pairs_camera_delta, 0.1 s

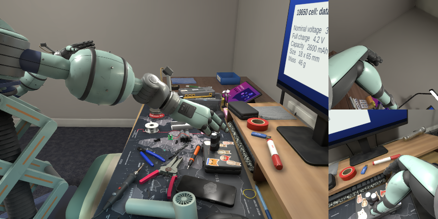R 132 48 689, 48 46 75, 75 23 -62, 60, tips 15 -2 125, 19 99 126, 5 47 95, -10 40 66. L -413 -329 1221, 89 -3 -45, -37 52 -77, 96, tips 15 12 123, 21 -106 124, 4 -106 125, -13 -107 122. Camera 433, -2 -93 -36

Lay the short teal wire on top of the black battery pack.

R: position x=+0 y=+0 z=+0 grip=+11 thumb thumb_x=+0 thumb_y=-10 thumb_z=-2 index index_x=-3 index_y=+7 index_z=-2 middle middle_x=+1 middle_y=-3 middle_z=-17 ring ring_x=+0 ring_y=+0 ring_z=+0 | L: position x=+0 y=+0 z=+0 rotation rx=+0.0 ry=+0.0 rz=+0.0
